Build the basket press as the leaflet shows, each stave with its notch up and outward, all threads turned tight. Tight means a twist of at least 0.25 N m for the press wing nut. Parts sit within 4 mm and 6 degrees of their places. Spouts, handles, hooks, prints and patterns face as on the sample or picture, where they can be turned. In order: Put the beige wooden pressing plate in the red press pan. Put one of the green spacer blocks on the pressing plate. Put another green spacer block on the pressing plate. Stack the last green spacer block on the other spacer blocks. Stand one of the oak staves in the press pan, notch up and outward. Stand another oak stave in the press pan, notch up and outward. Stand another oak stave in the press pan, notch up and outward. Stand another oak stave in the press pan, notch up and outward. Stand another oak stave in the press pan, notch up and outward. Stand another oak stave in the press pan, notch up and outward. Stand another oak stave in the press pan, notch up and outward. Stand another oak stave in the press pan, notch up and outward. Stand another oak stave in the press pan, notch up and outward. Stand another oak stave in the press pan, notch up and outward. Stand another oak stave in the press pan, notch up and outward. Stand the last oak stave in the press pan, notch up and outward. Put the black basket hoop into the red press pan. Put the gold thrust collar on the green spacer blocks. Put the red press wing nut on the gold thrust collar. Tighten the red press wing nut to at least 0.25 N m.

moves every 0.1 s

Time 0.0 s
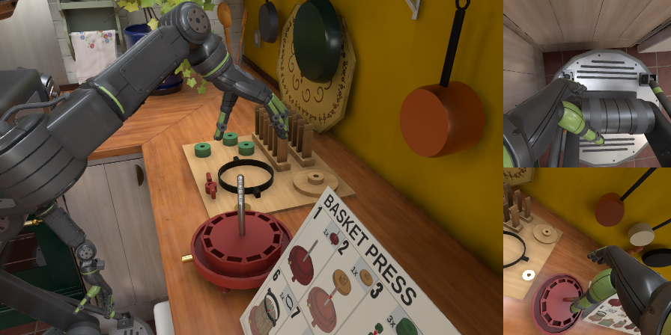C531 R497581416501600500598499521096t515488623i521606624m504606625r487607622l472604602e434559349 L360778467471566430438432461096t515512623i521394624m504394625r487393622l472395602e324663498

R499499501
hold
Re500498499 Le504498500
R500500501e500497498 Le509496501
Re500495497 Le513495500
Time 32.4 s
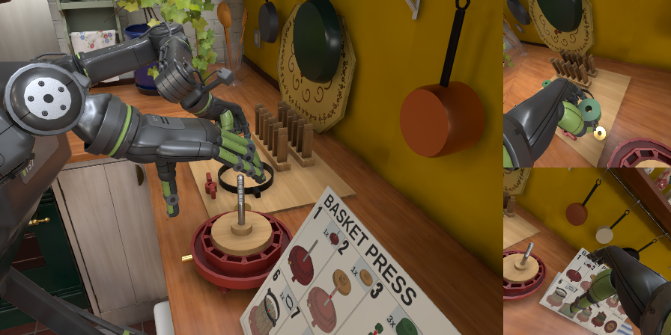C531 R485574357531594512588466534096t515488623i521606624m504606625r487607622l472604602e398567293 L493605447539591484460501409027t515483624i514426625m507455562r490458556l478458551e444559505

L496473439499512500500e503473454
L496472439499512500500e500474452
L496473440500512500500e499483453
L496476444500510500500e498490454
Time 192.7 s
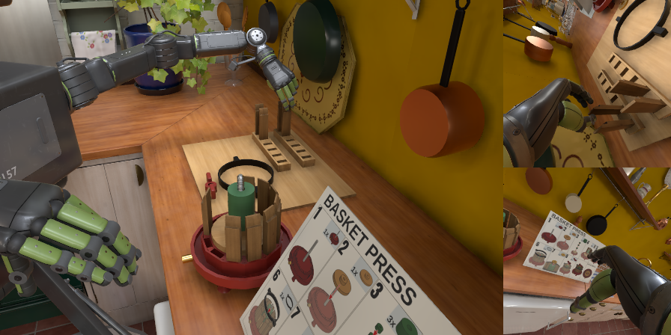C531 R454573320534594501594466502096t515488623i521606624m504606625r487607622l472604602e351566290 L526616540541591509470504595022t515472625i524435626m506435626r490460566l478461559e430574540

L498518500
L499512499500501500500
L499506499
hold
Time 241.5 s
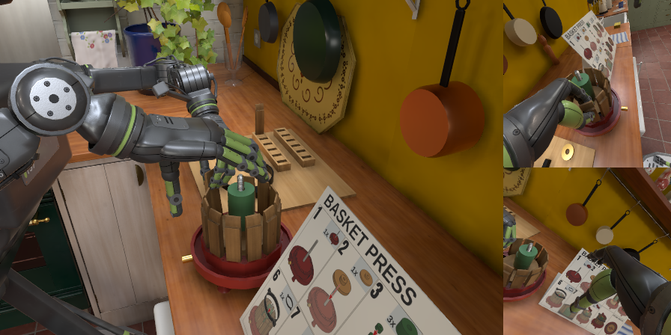C531 R486574357531594513587466535096t515488623i521606624m504606625r487607622l472604602e399566293 L477610416484593468422508563006t515465624i523444626m507443625r489457556l478458551e439586518

L503501497504500503500
L503501497503500503500
L503502497503500503500
L502503499502500502500
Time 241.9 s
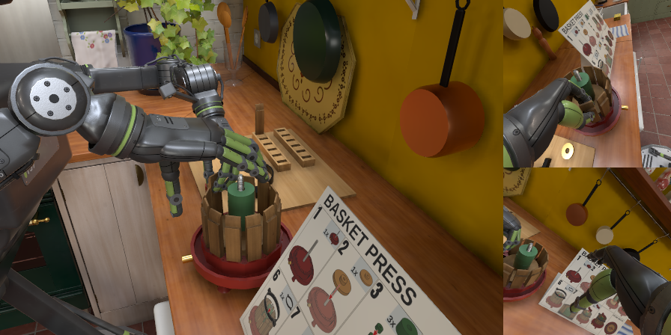C531 R486574357531594513587466535096t515488623i521606624m504606625r487607622l472604602e399566293 L479612414479594472422501563006t515465624i523444626m507443625r489457556l478458551e442584514

L501504499501500502500
L500504500
L500504501
L499505501
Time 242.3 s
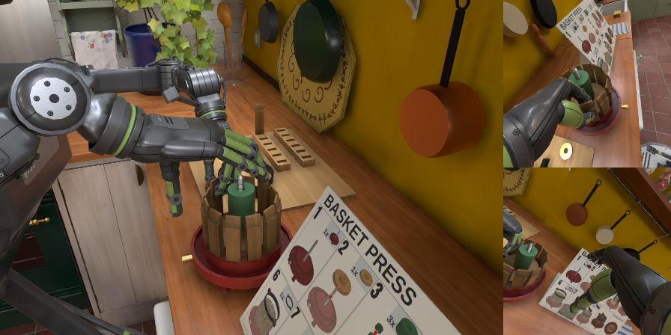C531 R486574357531594513587466535096t515488623i521606624m504606625r487607622l472604602e399566293 L479614414478594473422500563006t515465624i523444626m507443625r489457556l478458551e442585513

L499505501
L499505501
hold
L499500501
hold
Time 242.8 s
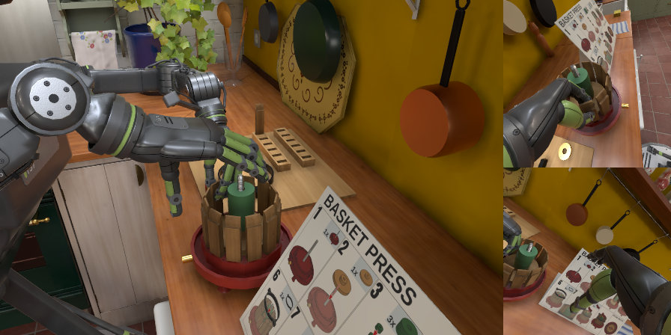C531 R486574357531594513587466535096t515488623i521606624m504606625r487607622l472604602e399566293 L479616414478594473422500563006t515465624i523444626m507443625r489457556l478458551e442586513

hold
Lt501487496i499507498m499506498
Lt500497499i500502499m500501499
Lt500502500i500499500m500499500
Lt500503500i500496500m500497500
Lt500506500i499491500m500494500r500500501l500500501
Lt500506500m500493500r500500503l501502504
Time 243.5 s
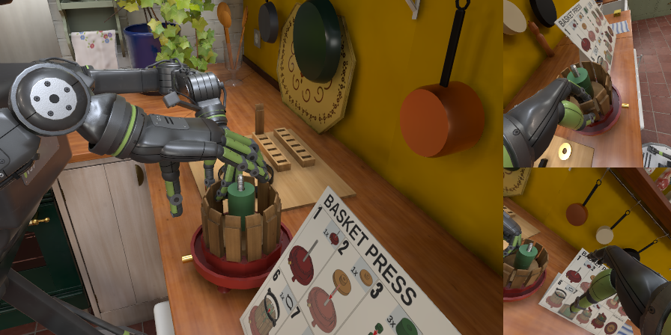C531 R486574357531594513587466535096t515488623i521606624m504606625r487607622l472604602e399566293 L479616414478594473422500563015t515469624i523439626m507439625r489457556l478458551e442587513

Lt500503500i500496499m500496500r500501504l500501503
Lr500502506l501502505
Lm499500500r500500504l500500503
Lr500499503l500500503
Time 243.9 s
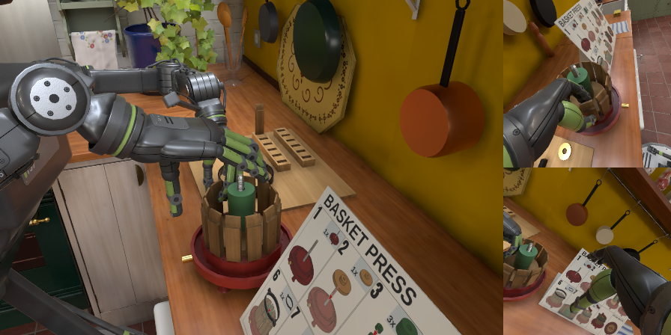C531 R486574357531594513587466535096t515488623i521606624m504606625r487607622l472604602e399566293 L479616414478594473422500563022t515472624i523435625m507435625r490459562l478460556e442587513

L499496501t500499500r500500502l501500502
L499488501r500500502l501500502
L499478503
L500466508500499500500r500501501l500500501
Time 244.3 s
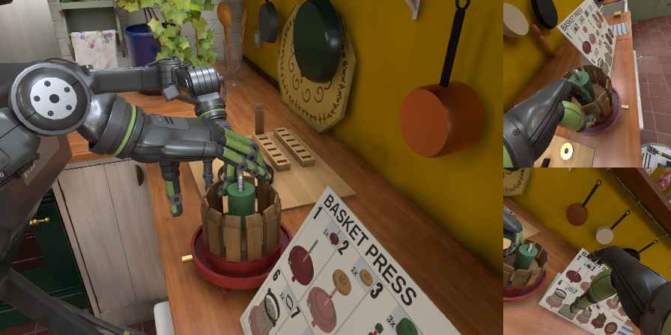C531 R486574357531594513587466535096t515488623i521606624m504606625r487607622l472604602e399566293 L479611414478594473422500563021t515471624i523435625m506435625r490458564l478460559e442584513

L502461518501494499500
L506468535502485498500r500501501e489478523
L508480549503477498500l501501501e483481531
L509490552503472498500e481488531
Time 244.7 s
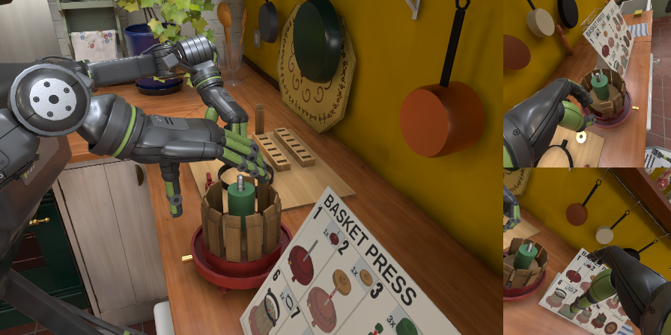C531 R486574357531594513587466535096t515488623i521606624m504606625r487607622l472604602e399566293 L482599428486595472411500545021t515471624i523435625m506435625r490460566l478461559e438576521

L508497549503471498500e483491524
L508501546504470499500e485493520
L509502545504470499500e487493516
L509503546505471500500e489495513
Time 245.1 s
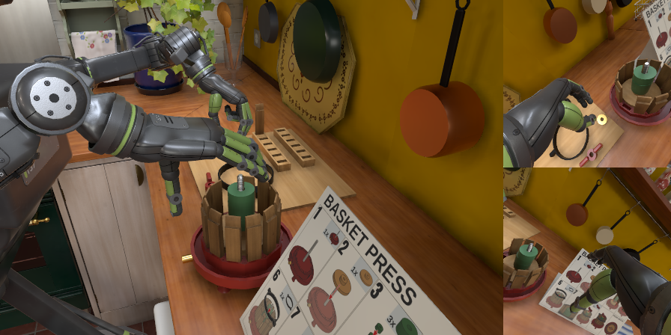C531 R486574357531594513587466535096t515488623i521606624m504606625r487607622l472604602e399567293 L486599448501596473400501503021t515471624i523435625m506435625r490460566l479461560e430572531

L509503546505471500500e491495510
L509505546505470501500e493496508
L509504546504470501500e496496503
L509504546504470501500e497496502
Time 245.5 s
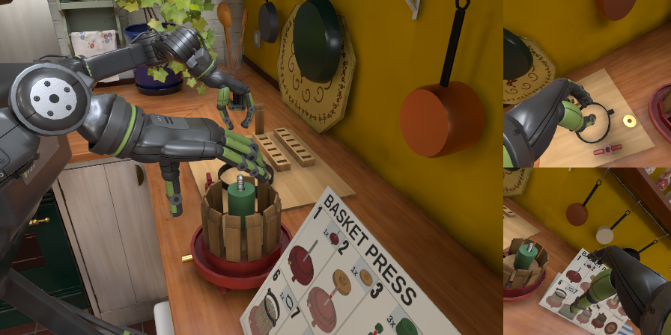C531 R486574357531594513587466535096t515488623i521606624m504606625r487607622l472604602e399567293 L489600466509598480406501465021t515471624i523435625m506435625r490460566l479461560e427571534

L509504545505470502500
L510504545504470503500
L510504545504471503500
L510505546504471503500e502495497
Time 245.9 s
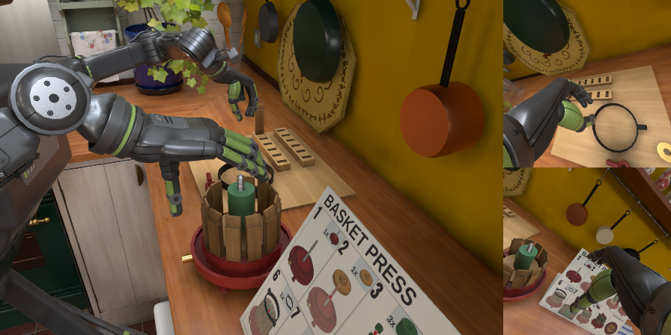C531 R486574357531594513587466535096t515488623i521606624m504606625r487607622l472604602e400567293 L493602489512599492435502424021t515471624i523435625m506435625r490460566l479461560e426570534

L510505545503470503500e502488496
L510504545503470503500e502481494
L510504545503471504500e503477491
L511504546502471504500e505479488
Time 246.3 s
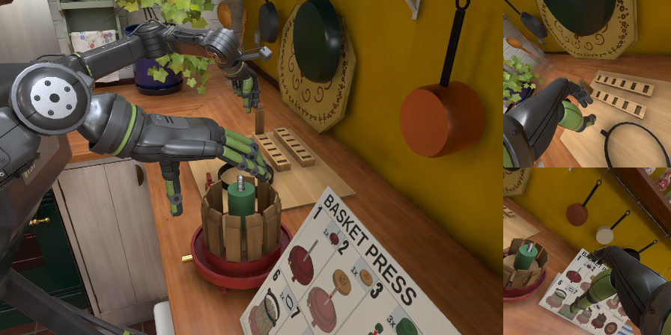C531 R486574357531594512587466535096t515488623i521606624m504606625r487607622l472604602e399567293 L497605509508600501474503404021t515471624i523435625m506435625r490460566l479461560e427563532

L511503546501470504500e508484485
L511503547501470504500e513494482
L511504548501472504500e516504481
L511508548501477503500e516510482
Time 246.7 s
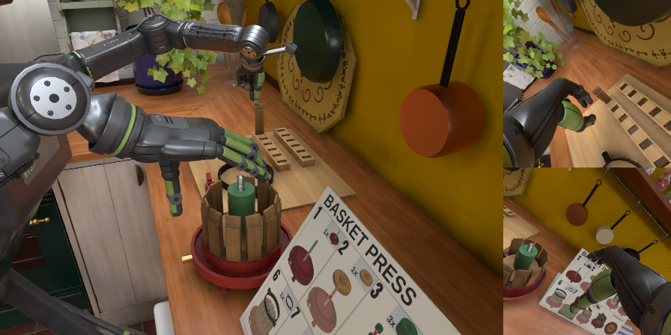C531 R486574357531594512587466535096t515488623i521606624m504606625r487607622l472604602e399567293 L501606526502600504512503401021t515471624i523435625m506435625r490460566l479461560e432560526

L509510544501484502500e514511484
L506511532500492501500
L503510518
L500506508
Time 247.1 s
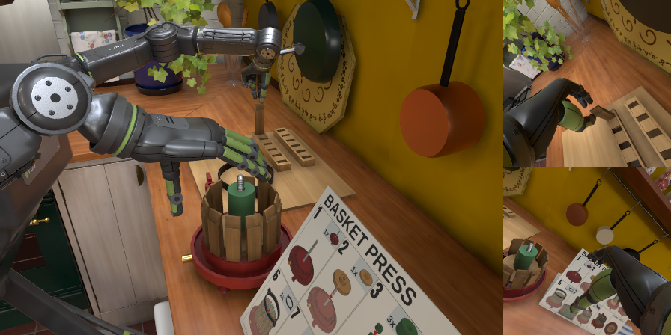C531 R486574358531594512587466535096t515488623i521606624m504606625r487607622l472604602e399567293 L504611543498600503532504405021t515471624i523435625m506435625r490460566l479461560e436564522

hold
hold
hold
hold
hold
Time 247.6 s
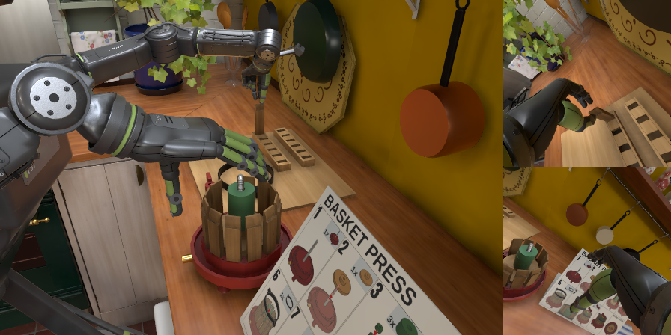C531 R486574357531594513587466535096t515488623i521606624m504606625r487607622l472604602e399567293 L504612544498600504532504405021t515471624i523435625m506435625r490460566l479461560e436564522

L499499499
hold
hold
L498500500
hold
